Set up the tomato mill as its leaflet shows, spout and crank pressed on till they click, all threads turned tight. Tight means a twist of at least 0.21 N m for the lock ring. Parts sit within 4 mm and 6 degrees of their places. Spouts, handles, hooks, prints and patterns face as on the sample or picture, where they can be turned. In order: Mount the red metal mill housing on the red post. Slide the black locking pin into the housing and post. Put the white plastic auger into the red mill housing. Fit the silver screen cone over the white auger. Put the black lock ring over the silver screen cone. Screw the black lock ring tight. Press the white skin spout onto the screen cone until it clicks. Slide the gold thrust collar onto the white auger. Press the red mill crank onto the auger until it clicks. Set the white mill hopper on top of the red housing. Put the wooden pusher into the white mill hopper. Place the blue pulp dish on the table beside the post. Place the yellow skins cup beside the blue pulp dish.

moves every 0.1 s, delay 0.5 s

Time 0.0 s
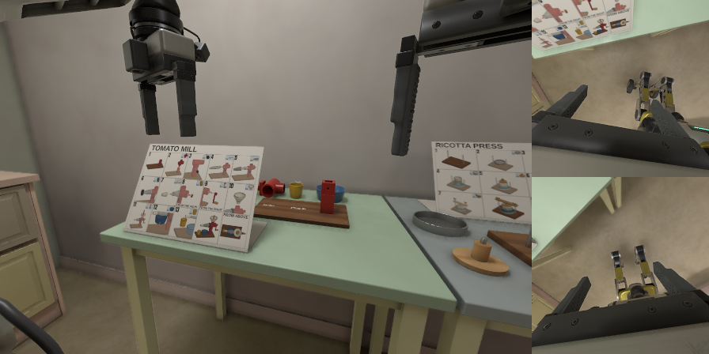C514 R542507290500600500576500435110e556477223 L460504337500600500576500435110e422483287 E541513

hold
R500499500 L500499500
R500495500e500495500 L500495500e500495500
R500490500e500489500 L500490500e500489500
R500485500e500484500 L500485500e499485500
R500482500e500481500 L500481500e500481500
R500478500e500480501 L500477500e501479500
R500474500e499480503 L500474500e503478500
R500476500e499480502 L500477500e502479500
R500480500e500480500 L500480500e500480500
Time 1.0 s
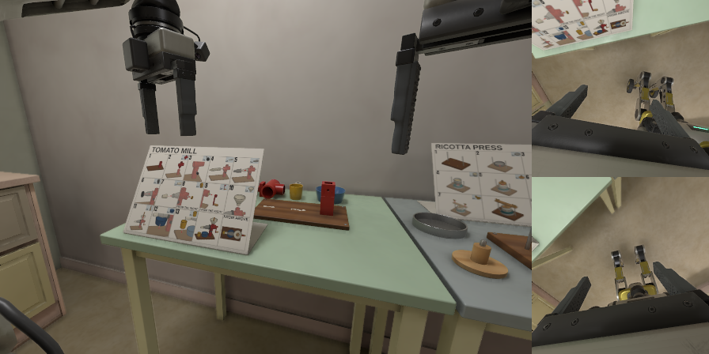C514 R542506290500600500576500435110e556477223 L460503337500600500576500435110e422483287 E541513

R500481500e500480500 L500481500e500480500
R500480500e500480500 L500480500e500480500
R500481500e500480500 L500481500e499480500
R500480500e500480500 L500480500e500480500
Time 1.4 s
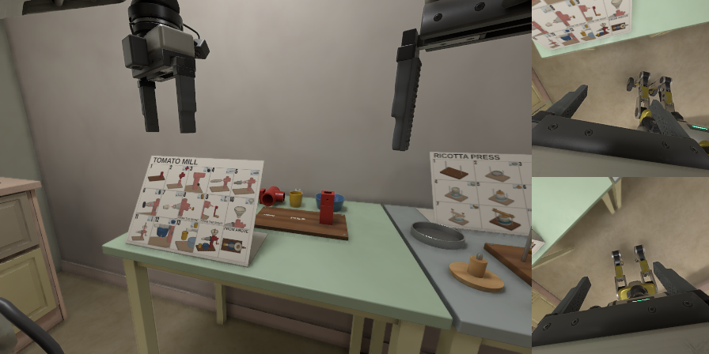C514 R542505290500600500576500435110e556477224 L460502337500600500576500435110e423482287 E541513

R500480500e500480500 L500481500e500480500
R500480500e500480500 L500480500e500480500
R500481500e500480500 L500480500e499480500
R500480500e500480500 L500480500e500480500
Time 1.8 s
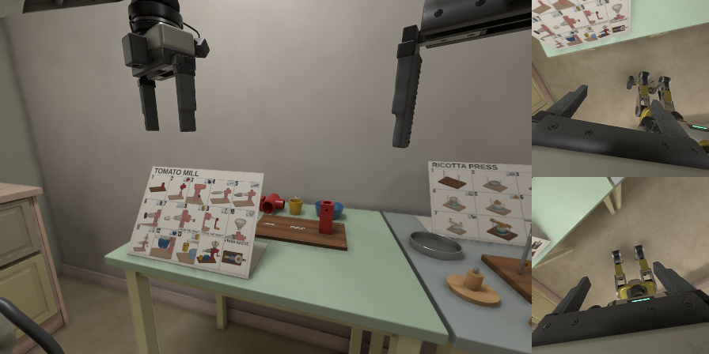C514 R542505290500600500576500435110e556477224 L460502337500600500576500435110e423482287 E541513

R500479500e500480500 L500479500e500480500
R500479500e500480500 L500479500e500479500
R500480500e500480500 L500480500e500480500
R500481500e500480500 L500481500e500480500
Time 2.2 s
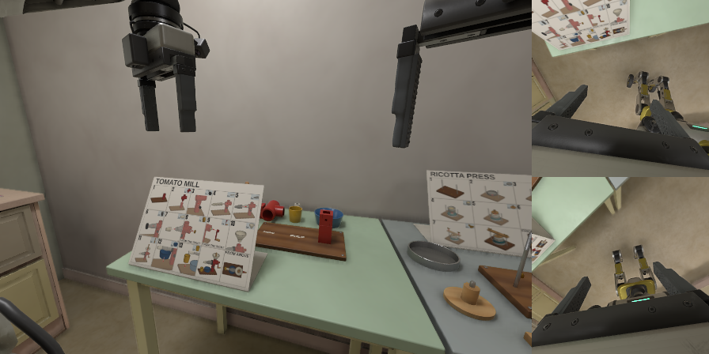C514 R542505290500600500576500435110e556477224 L460502337500600500576500435110e423482287 E541513

R500481500e500480500 L500481500e499480500
R500481500e500480500 L500481500e499480500
R500480500e500480500 L500480500e500480500
R500480500e500480500 L500480500e500480500
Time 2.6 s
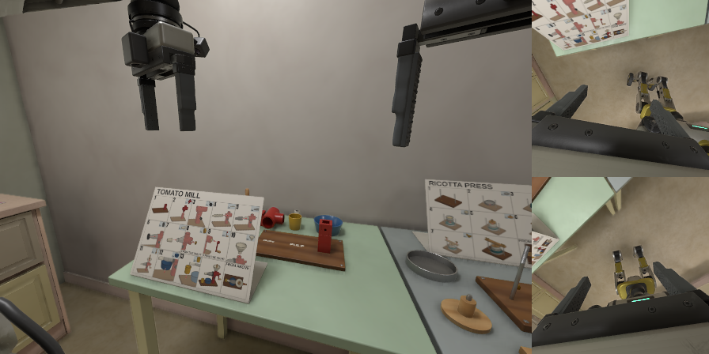C514 R542505290500600500576500435110e556477224 L460502337500600500576500435110e423482287 E541513

R500481500e500480500 L500481500e499480500
R500484500e501479499 L500484500e498481500
R500488500e502481498 L500488500e496484500
R500492500e501488498 L500493500e498490500
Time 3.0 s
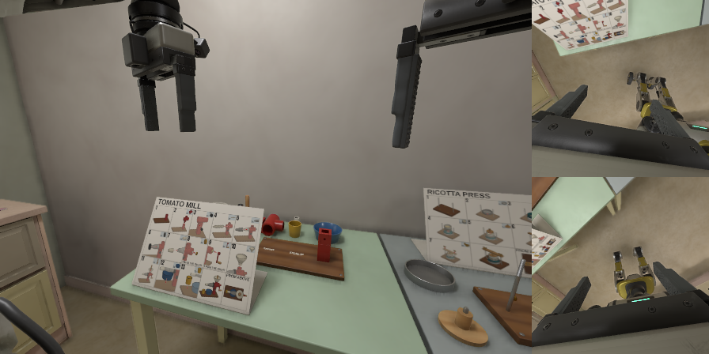C514 R542505290500600500576500435110e556477224 L460502337500600500576500435110e423482287 E541513

hold
hold
L500499500
hold
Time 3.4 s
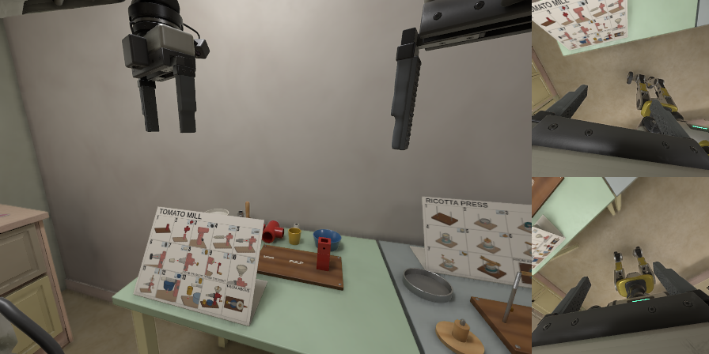C514 R542506290500600500576500435110e556477224 L460503337500600500576500435110e422483287 E541513

R500500500
B500500501
B500500506
B500500515
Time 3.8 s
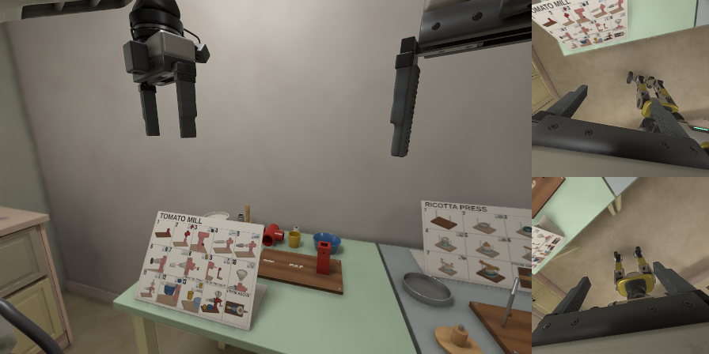C514 R542507290500600500576500435110e556476223 L460504337500600500576500435110e422483287 E541513

B500500524
B500500533
L499500500 B500500541
B500500549
R499500500 B500500556
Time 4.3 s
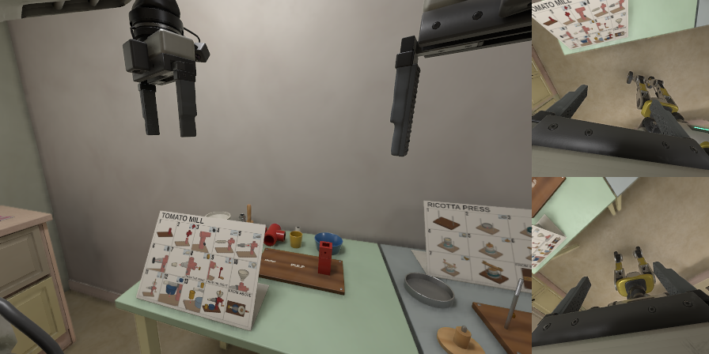C514 R542507290500600500576500435110e556477223 L460504337500600500576500435110e422483287 E541513

L499500500 B500500563
B500500568
R499499500 B500500572
B500500575
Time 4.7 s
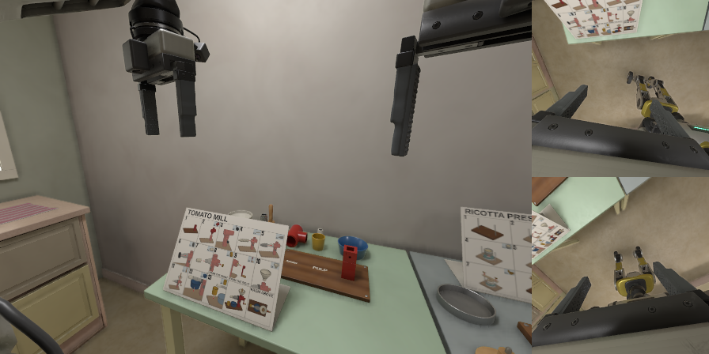C514 R542507290500600500576500435110e556477222 L460504337500600500576500435110e423483288 E541513

L499499499 B500500578
B500500579
R500500500 B500500580
B500500579
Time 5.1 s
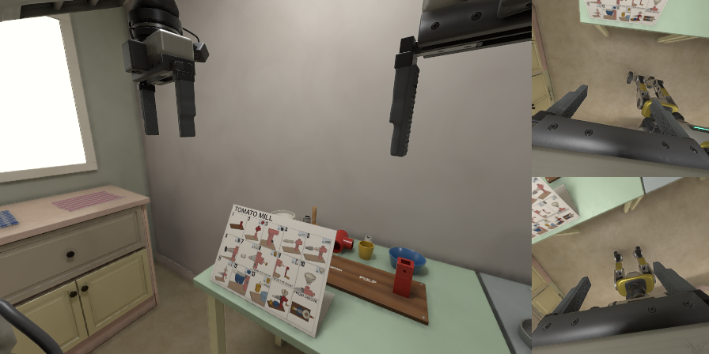C514 R542507290500600500576500435110e556477222 L460504337500600500576500435110e424483289 E541513

B500500577
B500500574
B500500570
L501500500 B500500564
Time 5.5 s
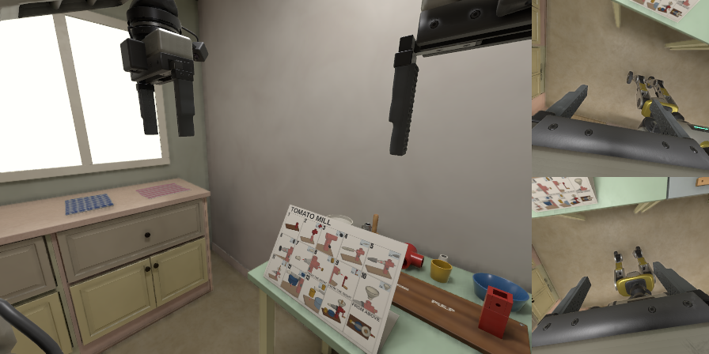C514 R542507290500600500576500435110e556477222 L460504337500600500576500435110e424483289 E541513

B500500558
B500500552
B500500545
B500500537
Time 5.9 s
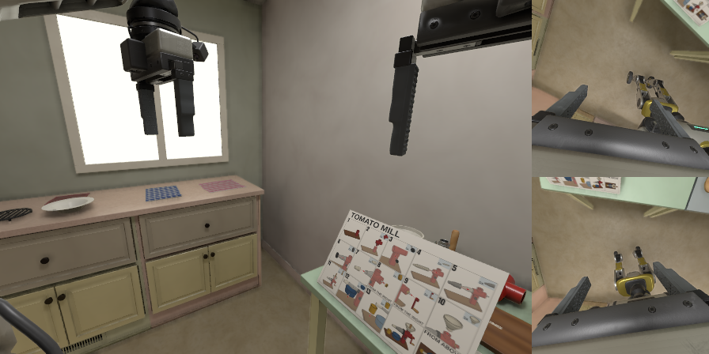C514 R542507290500600500576500435110e556477222 L460504337500600500576500435110e423483288 E541513

R501500500 B500500528
L501500501 B500500519
B500500510
R501500500 L501500500 B502500503
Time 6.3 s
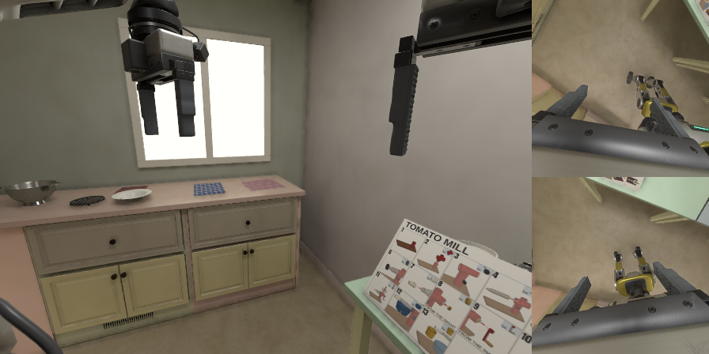C514 R542507290500600500576500435110e556477223 L460504337500600500576500435110e423483288 E541513

B509500500
B519500499
B529500500
R502501502 B538500500
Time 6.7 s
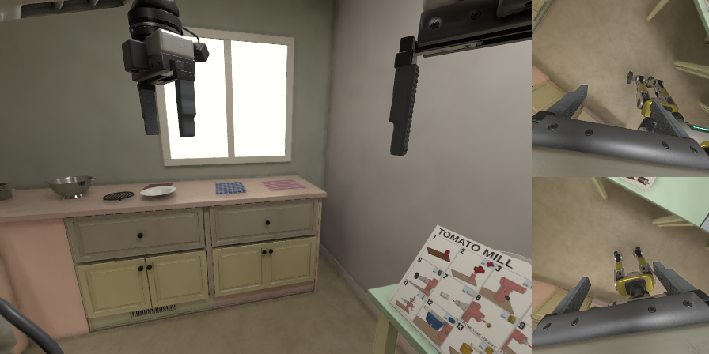C514 R542507290500600500576500435110e556477223 L460504337500600500576500435110e422483287 E541513

B546500500
L501500501 B553500500
B558500500
B562500500
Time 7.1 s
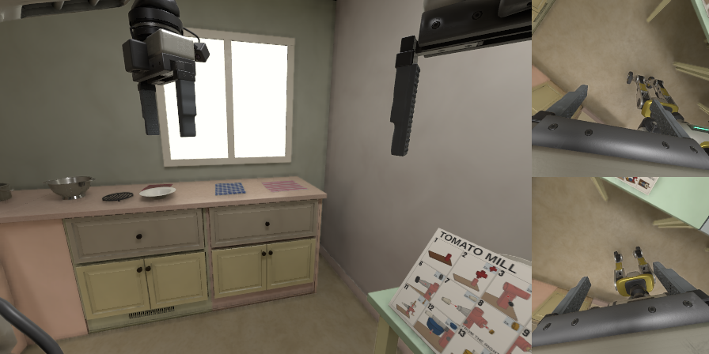C514 R542506290500600500576500435110e555477223 L460504337500600500576500435110e421483286 E541513

B565500500
B567500500
B567500500
B565500500
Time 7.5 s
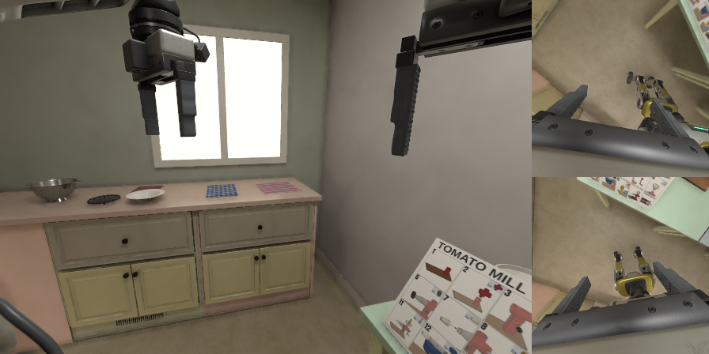C514 R542507290500600500576500435110e554477221 L460504337500600500576500435110e420483284 E541513

B561500500
B557500500
B552500500
B545500500
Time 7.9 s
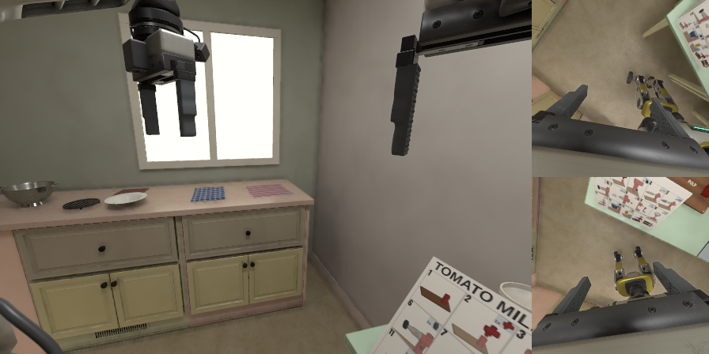C514 R542507290500600500576500435110e554477221 L460504337500600500576500435110e419483284 E541513

B536500500
B528500500
B518500500
B509500500
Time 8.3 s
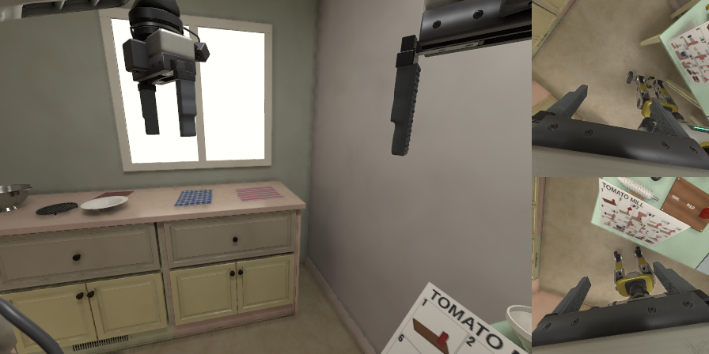C514 R542507290500600500576500435110e554477221 L460504337500600500576500435110e420483284 E541513

B502500507
B499500519
B499500528
B500500524
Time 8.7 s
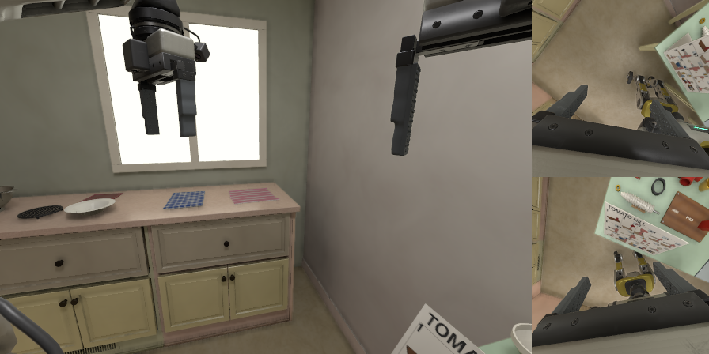C514 R542507290500600500576500435110e555477222 L460504337500600500576500435110e421483286 E541513

hold
hold
hold
hold
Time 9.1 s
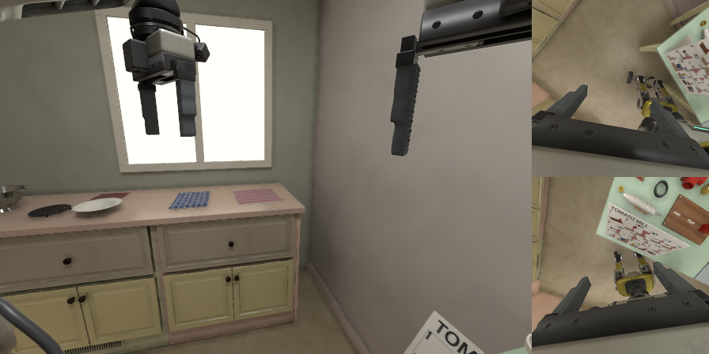C514 R542507290500600500576500435110e556477223 L460504337500600500576500435110e423483288 E541513

hold
E497501
E480505
E452512
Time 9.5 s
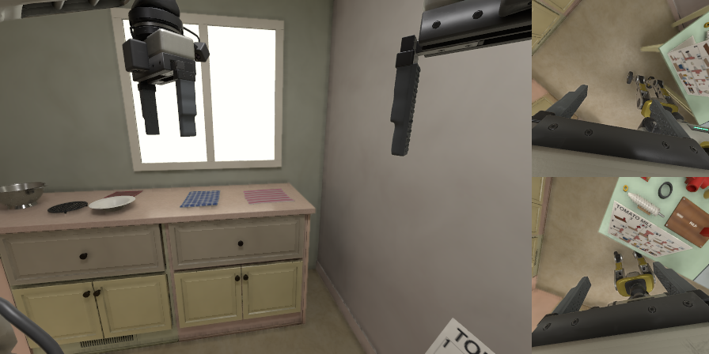C514 R542507290500600500576500435110e556477224 L460504337500600500576500435110e422483287 E541513

E419520
E389528
E367533
E356536
E357536
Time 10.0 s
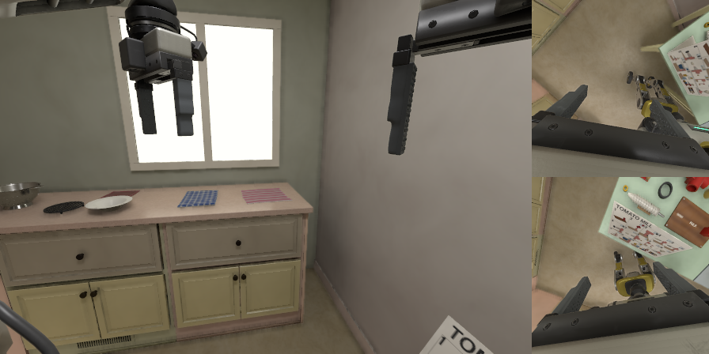C515 R541506291500600500577500437110e556476225 L458503336500600500578500437110e421483285 E540513

E369533
E392527
E424519
hold
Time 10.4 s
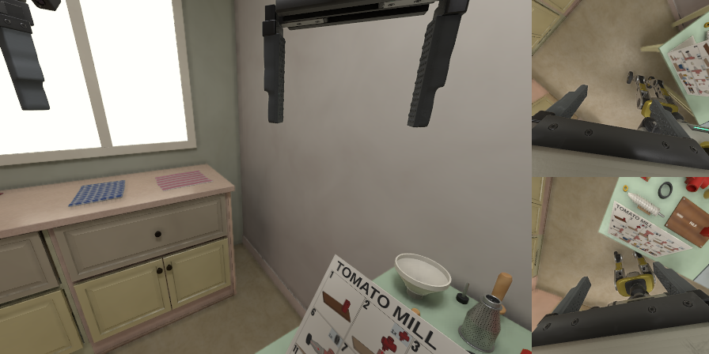C522 R505504302500600500598500482110e550474252 L410501302500600500598500483110e402480239 E511521

hold
hold
hold
hold
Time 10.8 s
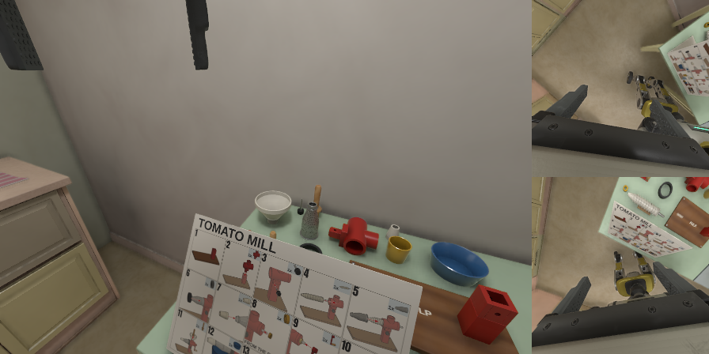C529 R467501295500600500595500533110e532471274 L385498249500600500594500533110e409477190 E482528

hold
hold
R502501502500503501500
R505503504499508502500e509499507
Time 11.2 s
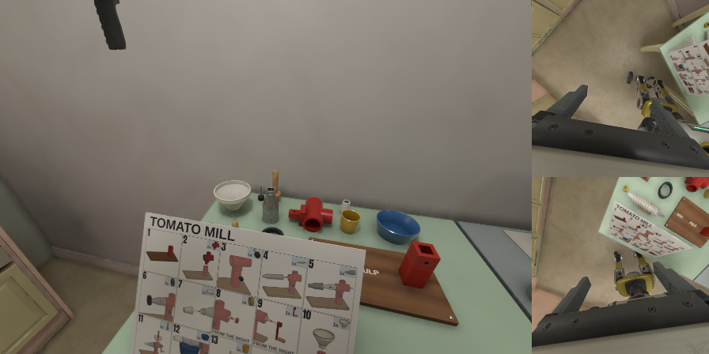C531 R458500290500600500589500546110e525470278 L383497232500600500589500546110e416476177 E473530

R508506506498515503500e516499511
R510510508497521504500e522499514
R515515511496525504500e529500517
R519519515496528504500e534504523
R522523518496529505500e538508526
R524525519495529504500e539511526
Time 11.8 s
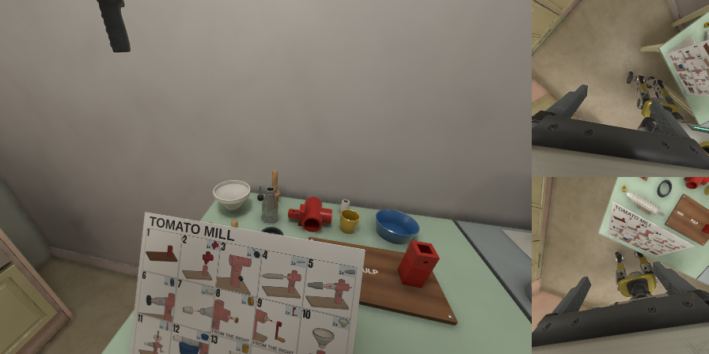C531 R459500291498600499591502541110e527469279 L383497232500600500589500546110e416476177 E473530

R526527520494529504500e538514523
R527527521494529503500e538517521
R527528521493529503500e537520521
R527528521493529503500e536520517
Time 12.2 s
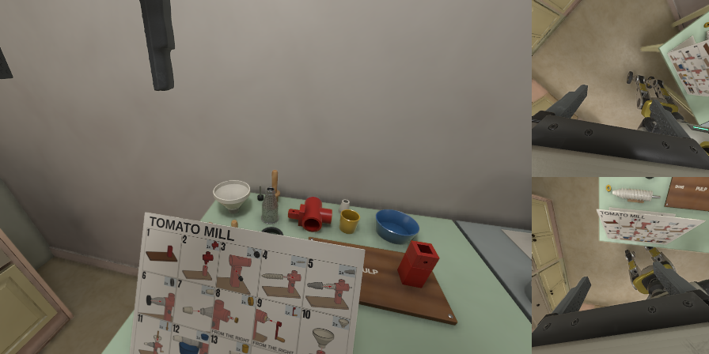C531 R465507296492600496600509505110e539470287 L383497232500600500589500546110e416476177 E473530

R527528520493529502500e535522514
R526527520493529502500e533523511
R526527520492529501500e531524510
R525526519492529501500e529525508
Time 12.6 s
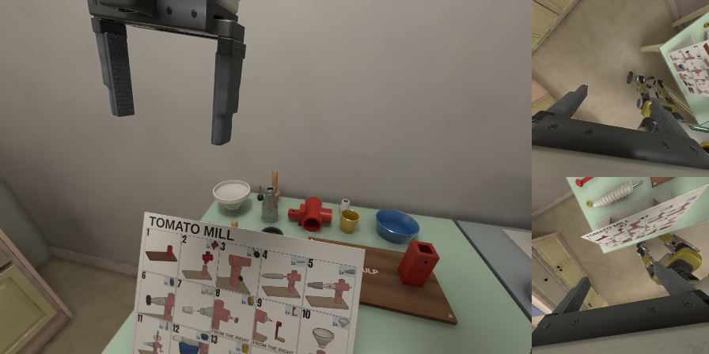C531 R478520306482598493589513455110e560478300 L383497232500600500589500546110e416476177 E473530

R524525518492529501500e527526506
R523524517492528501463e526526504
R522522516492528501500e523523501
R521522515491528500500e521524501
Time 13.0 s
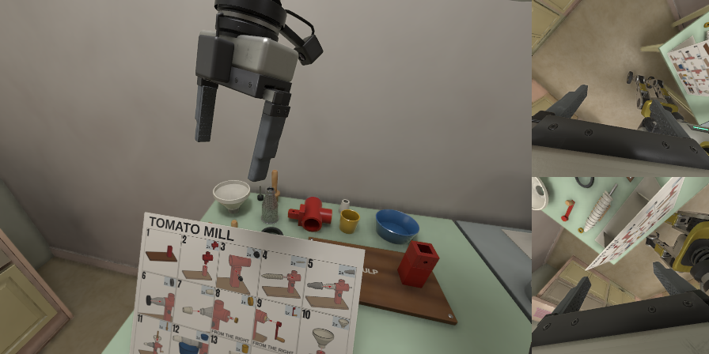C531 R488531314475597492564510424110e572486305 L383497232500600500589500546110e416476177 E473530

R520520515491528500500e519523500
R519520515491529500500e518523499
R518519514491529500500e516523498
R518519514490528500500
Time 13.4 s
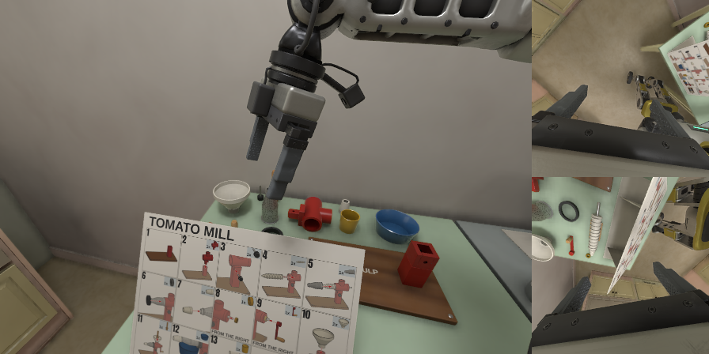C531 R498542322470595491525499403105e584497308 L383497232500600500589500546110e416476177 E473530

R518518514490528500500e513521497
R517517515491528500500
R517518515491528499500
R517518515490528499500e509517496
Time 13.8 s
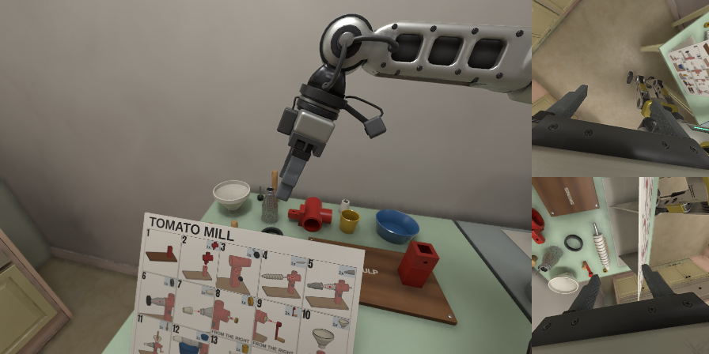C531 R507552329466594492482485403073e593508308 L383497232500600500589500546110e416476177 E473530

R516517516490528500500
R517517518490528500500
R517518518490528499500
R517518519490528499500
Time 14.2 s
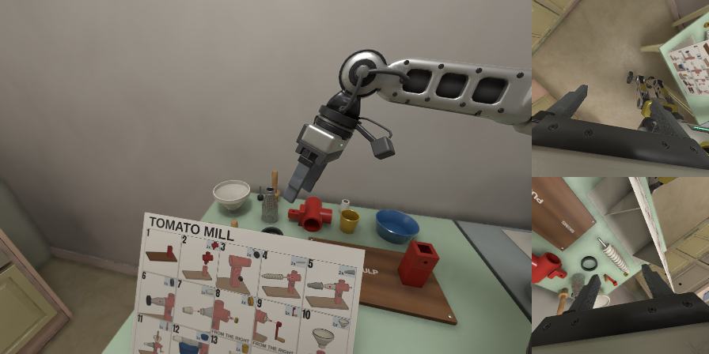C531 R515560335463593494443472423073e600517306 L383497232500600500589500546110e416476177 E473530

R517518521490528499500
R518519522490528499500
R518520523491528499500
R518519524491528499500
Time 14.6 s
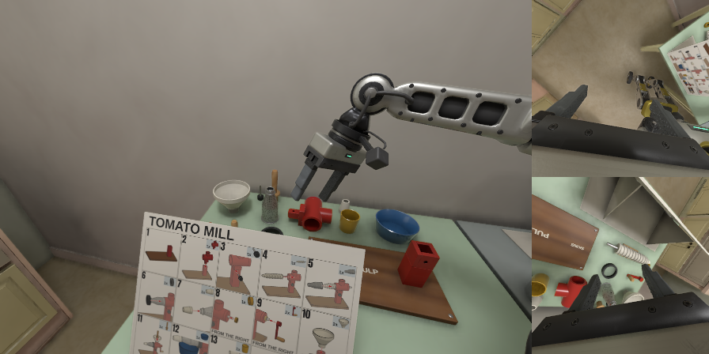C531 R523567343461592496417463459073e603524304 L383497232500600500589500546110e416476177 E473530

R518519525490528499500e496506506
R518520526490528499500
R518520526491528498500
R518519527491528498500
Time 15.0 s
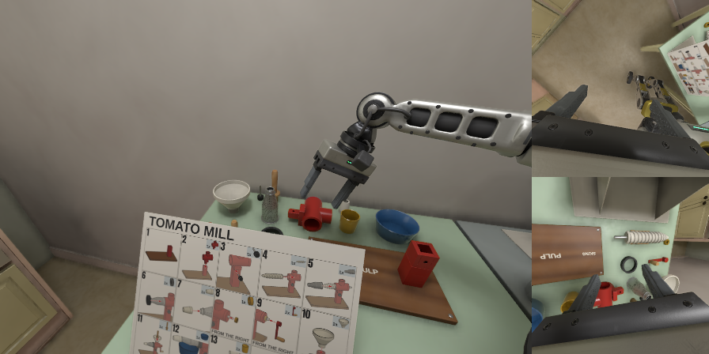C531 R530576352461592498408461503073e604527304 L383497232500600500589500546110e416476177 E473530

R517519527491528498500
R517519526492528498500
R515518524492528499500
R514518523492528499500
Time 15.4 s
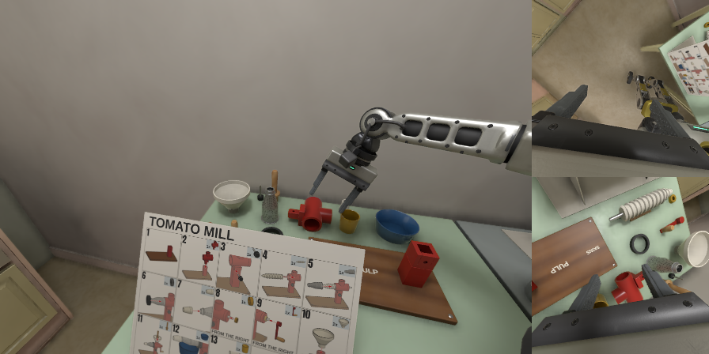C531 R538585363463593500418467548073e603529306 L383497232500600500589500546110e416476177 E473530

R513517521492528498500
R511516518492528498500
R509514514493527498500
R506512511494525498500
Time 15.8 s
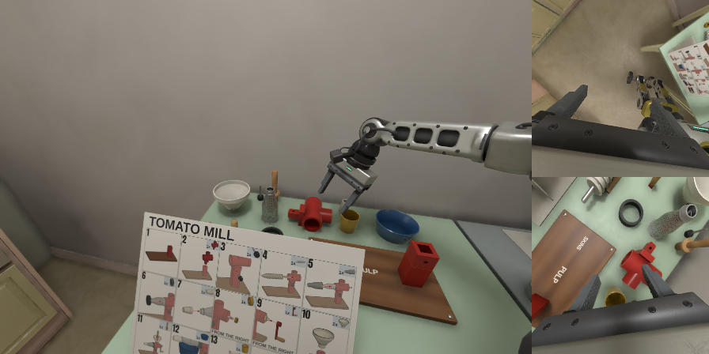C531 R546593375466594503446478581073e598529311 L383497232500600500589500546110e416476177 E473530

R504509508495520498500
R502508505496515499500
R500509503498510499500e497507503
R499510502499505499500e498509502
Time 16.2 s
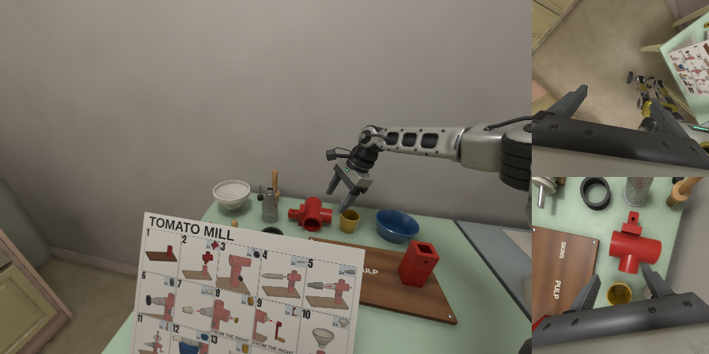C531 R551601384470595504486491599073e591530316 L383497232500600500589500546110e416476177 E473530

R499508501
R499504500500501500500
R499501500
hold
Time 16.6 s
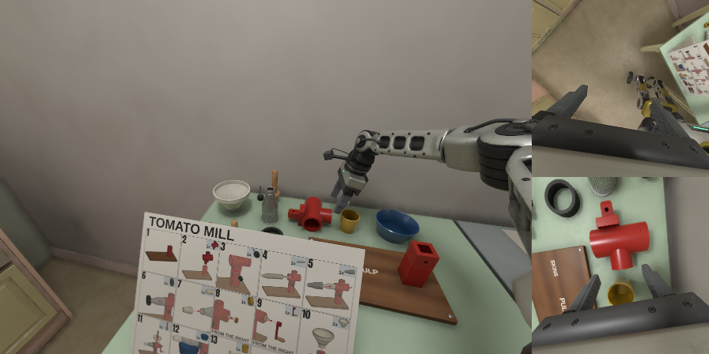C531 R553605388474596505517499599073e587531319 L383497232500600500589500546110e416476177 E473530

hold
R499506501
R497513501
R495517501
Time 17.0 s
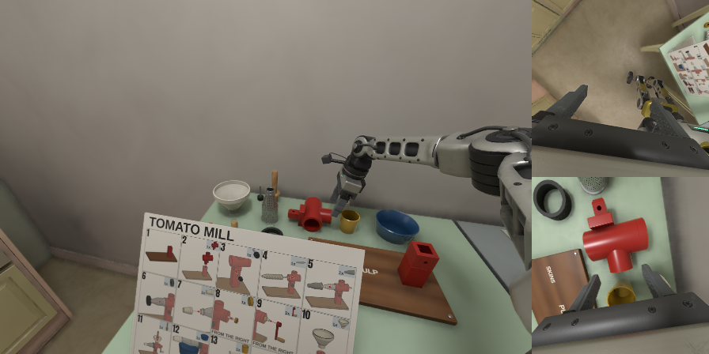C531 R553609388475597506522500598073e587534319 L383497232500600500589500546110e416476177 E473530

R495518501
R496518501
R495518501
R496516501
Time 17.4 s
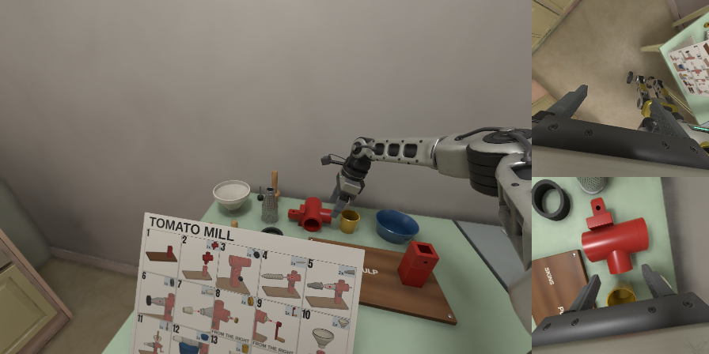C531 R552612389475597506522500598073e586535320 L383497232500600500589500546110e416476177 E473530

R497512501
R498506501
hold
hold
